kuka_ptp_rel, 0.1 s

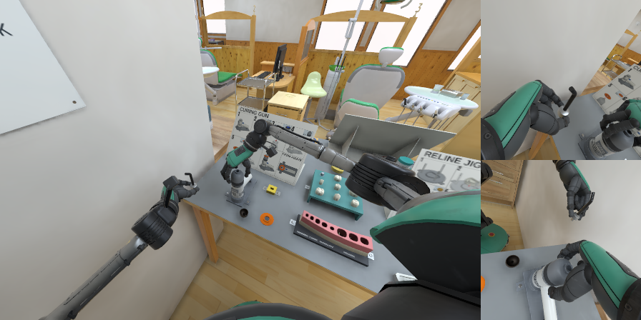R joints 55 43 -57 78 96 -74 -66, 504 -172 142, 0 -1 -100, 3 100 -1, 59, tips 15 10 125, 24 84 126, 6 84 125, -10 40 66, -21 39 60. L joints 22 34 -54 118 -11 -58 122, 479 1 179, 44 -70 -57, -85 -53 -1, 9, tips 15 -31 124, 15 -65 125, 7 -45 65, -10 -42 58, -22 -41 53. Torso joints 394. Base. Head -20 40. Camera 86 -29 612, 71 -26 -65, -34 -94 0

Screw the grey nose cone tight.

R: PTP_REL {A1 2.95, A2 -3.95, A3 -2.05, A4 -6.47, A5 0.64, A6 -6.55, A7 -10.69}
R: GRIP(59.1)
L: PTP_REL {A1 -0.04, A2 0.00, A3 -0.01, A4 -0.02, A5 -0.05, A6 0.04, A7 0.03}
L: GRIP(0.0)
